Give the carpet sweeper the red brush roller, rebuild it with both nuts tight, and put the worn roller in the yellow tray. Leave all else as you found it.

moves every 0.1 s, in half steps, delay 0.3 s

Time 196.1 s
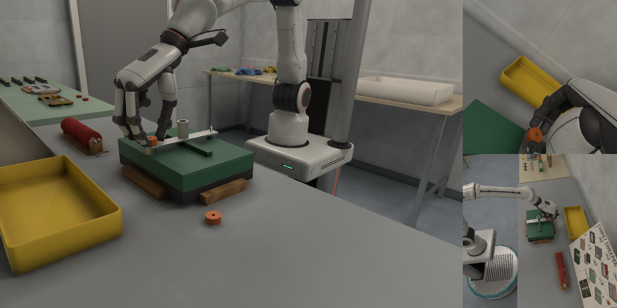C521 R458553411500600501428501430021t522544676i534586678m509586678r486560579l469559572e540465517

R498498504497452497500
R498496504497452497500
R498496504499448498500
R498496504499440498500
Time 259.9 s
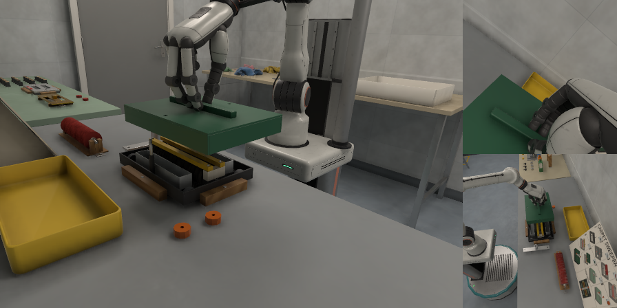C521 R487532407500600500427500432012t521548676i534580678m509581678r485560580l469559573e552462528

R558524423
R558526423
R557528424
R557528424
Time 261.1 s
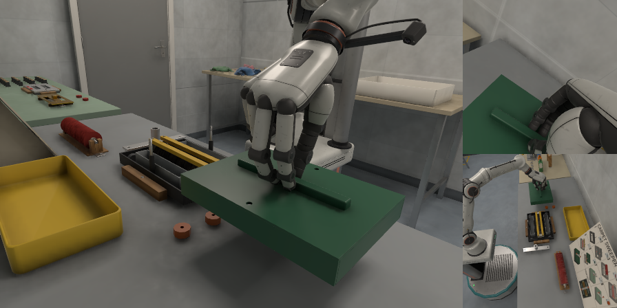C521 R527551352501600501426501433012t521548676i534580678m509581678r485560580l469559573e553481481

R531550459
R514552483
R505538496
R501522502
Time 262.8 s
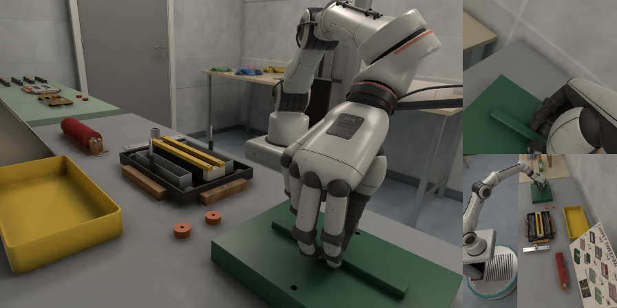C521 R537568338501600500425501433015t520545677i534581678m509582678r486560580l469559573e556495467

Rt501489500i500515500r500498508l501497507
Rt501491500i500511500r500499506l501499504
R499496506t501495500i500506500m500502500r500499504l502497505
R496476508t501502500r500499507l501499506
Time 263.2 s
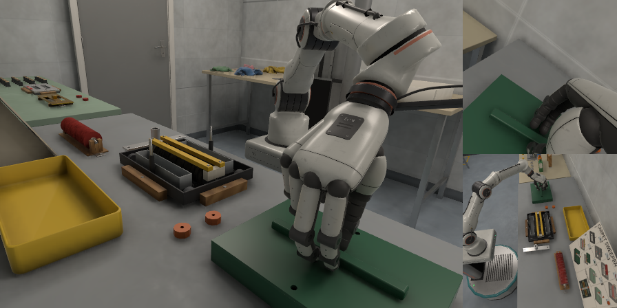C521 R537568338501600500425501433027t520541676i534589678m509590678r486559582l468558574e556495467

R491456515t500505500i500498500
R480456532r500500504
R473476546t499503500i500497500
R481490534i500497500
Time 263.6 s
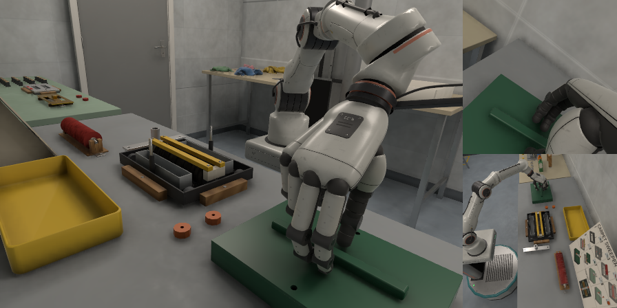C521 R537567338501600501425501433043t522533676i534600678m509594678r486557590l470555581e556494468

Rt500506499m500497499r500500499
R500498503t502517496i499493498m500491497r500501496l500501497
Rt500499500i500501500m500499500r500500501l501500500
Rt500506499i500496500m500498500r500500499l500500499
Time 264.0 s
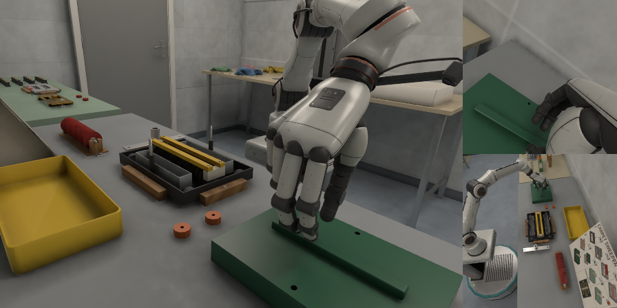C521 R533560345501600500426501433036t521538676i533596678m509594678r486557594l470556584e555487475

Rt499491503i501502502m500506502r500500502l500499502
Rm500504501
R498496504
Rt500497500
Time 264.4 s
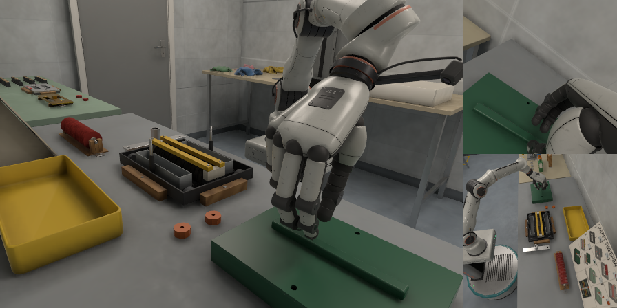C521 R533560345501600500425501433026t522545675i533593677m509590677r486557593l470556583e555487475

hold
hold
hold
Rt500499500i500503500m500499500
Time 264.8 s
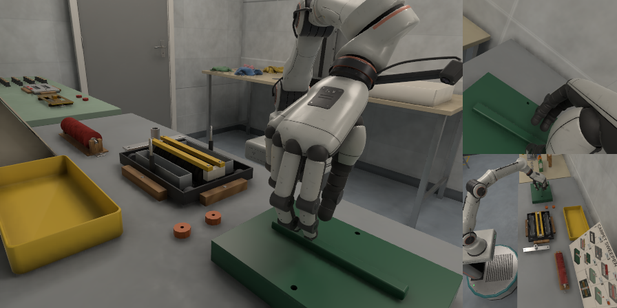C521 R532560345501600501425501433033t521539677i534594679m509594678r486557593l470555585e555487475

Rt500487503i498516503m499490495
Rt500468503i495533503m498473468
Rt500460500i493539499m499471446
Rt501463496i491532495m500482446
Rt500476496i493519496m501496469
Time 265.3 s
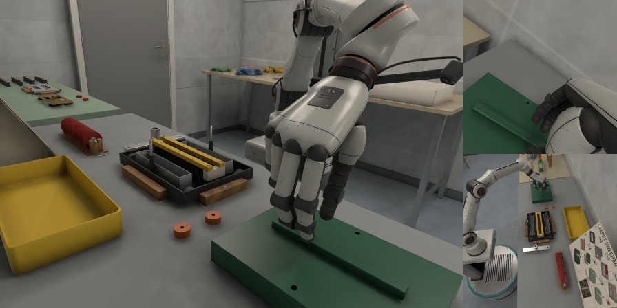C521 R532560345501600501425501433045t521530679i533606681m508586673r486557593l470555585e555487475

Rt500488497i495510497m501500484
Ri498504499
Rm501500496
hold
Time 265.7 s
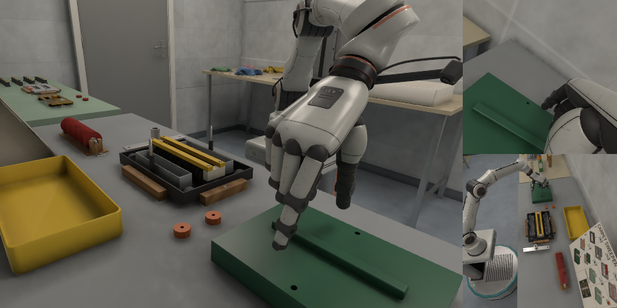C521 R532560345501600501425501433096t521486676i523646677m508561612r486557593l470555585e555487475

R496496508t500509501i500496501m500500499
R483494527t500515502i500491502
R473492546t500516501i500489501
R466490554t500513500i500487500
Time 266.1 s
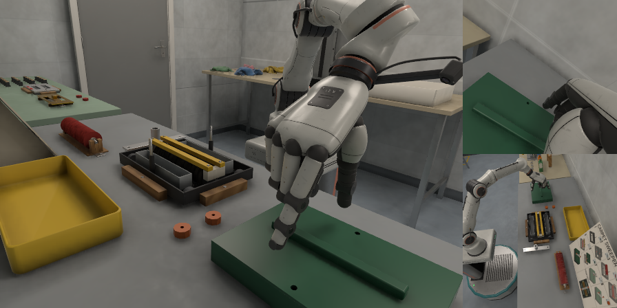C521 R532560346501600501425501433096t521487676i521647677m509562606r486557593l470555585e554487475

R466492554t500511500i500488500
R468492552t500513500i500488500
R469492554t500513500i500487500
R468492552t500510498i500488500
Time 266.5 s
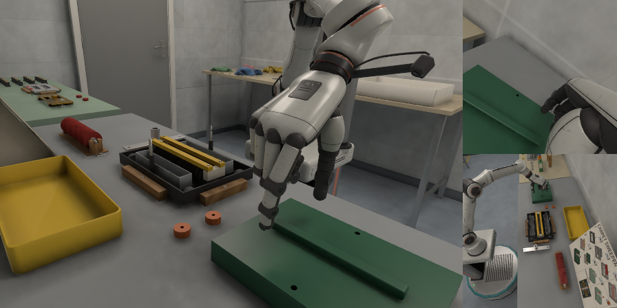C521 R526559354501600500425501433070t521505677i522632678m509562606r486557593l470555585e553481482

R470492551t500508494i500488493
R468492552t500508488i500488486
R468492552t501508486i502488480
R468492552t500503492i502490486
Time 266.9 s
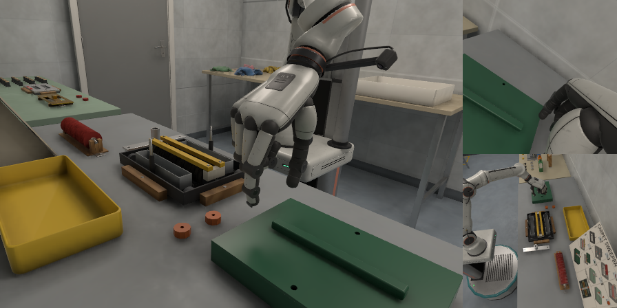C521 R519558365501600500426501433047t521520675i522615678m509562606r486557593l470555585e551474492

R467492551t502506490i502490494
R467492551t502510493i501490499
R468492552t501511495i501490500
R468492552t501508499i501495500
